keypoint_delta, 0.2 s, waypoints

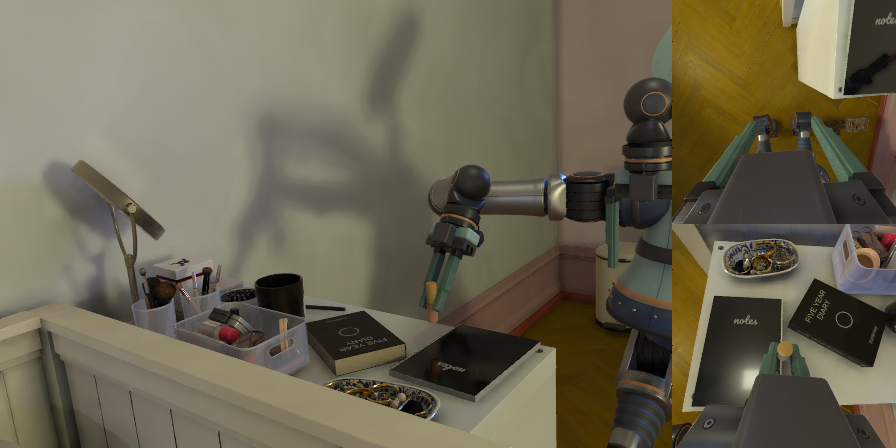R 135 358 962, -42 82 -39, -70 -1 72, 17. L 429 272 821, 0 100 0, -76 0 65, 80. Camera 440, -2 21 98, 100 9 0

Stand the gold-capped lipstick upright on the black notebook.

R578524433490500511513501487 L500500500
